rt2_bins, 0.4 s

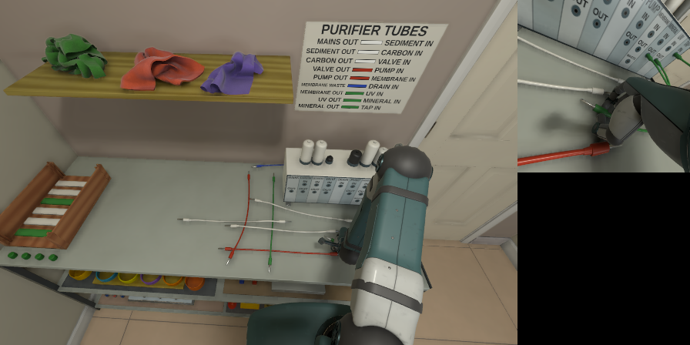R 458 -127 796, 11 12 -99, 84 -54 2, 4, tips 18 33 106, 19 61 109, 6 44 64. Base. Head 2 48. Camera 19 176 1709, 67 2 -74, 4 -100 0

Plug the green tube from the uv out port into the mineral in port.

0 129 128 128 160 107 83 250 128 131 128 127 123 127 128 128 136 128 128 128 128 128
